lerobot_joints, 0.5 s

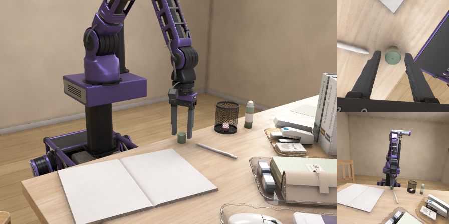R joints -10 34 -3 116 3 30 -108, 450 59 783, 0 0 -100, -92 -38 0, 44. Torso joints 55. Camera 1202 -590 1193, -74 59 -32, 61 79 2
{"j1.pos": -10.1, "j2.pos": 34.1, "j3.pos": -2.8, "j4.pos": 116.5, "j5.pos": 3.5, "j6.pos": 29.6, "j7.pos": -107.7, "grip.pos": 55, "t1.pos": 54.8}

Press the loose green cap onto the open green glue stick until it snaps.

{"j1.pos": -9.8, "j2.pos": 36.1, "j3.pos": -2.5, "j4.pos": 116.5, "j5.pos": 3.5, "j6.pos": 27.5, "j7.pos": -107.7, "grip.pos": 55, "t1.pos": 54.8}
